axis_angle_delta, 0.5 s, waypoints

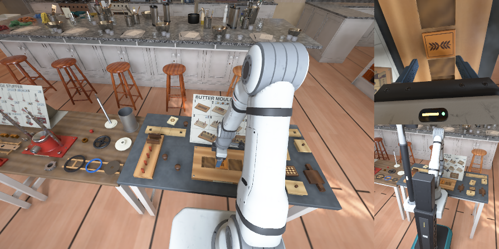R 442 26 857, 0 2 -100, -100 5 0, 80. Base. Camera 3 156 1563, 69 6 -72, 8 -100 0

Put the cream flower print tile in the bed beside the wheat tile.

position: 7.6 18.3 0.6; rotation: 0.60 -0.09 -0.80 7.6; gripper: 8.0
